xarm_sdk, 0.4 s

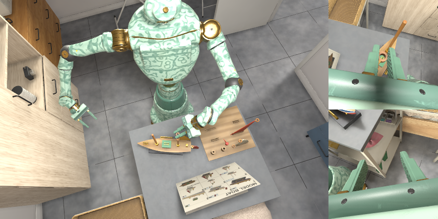R 354 -534 192, 55 56 -62, 71 -70 0, 62. L 536 20 392, 19 -75 -63, -97 -24 -1, 16. Base. Camera 803 7 1414, -37 -4 -93, 7 100 -7
right.set_servo_cartesian([353.8, -534.0, 192.4, 179.9, -52.0, 45.4])
right.set_gripper_position(481)
left.set_servo_cartesian([536.1, 20.1, 391.7, -179.5, -50.9, -76.3])
left.set_gripper_position(123)
base.move(0.0, 0.0, 0.0)

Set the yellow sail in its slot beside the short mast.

right.set_servo_cartesian([353.8, -533.9, 192.5, 179.8, -51.9, 45.4])
left.set_servo_cartesian([535.8, 20.1, 381.8, -179.6, -50.9, -76.2])
left.set_gripper_position(0)
base.move(0.0, -0.2, 0.0)
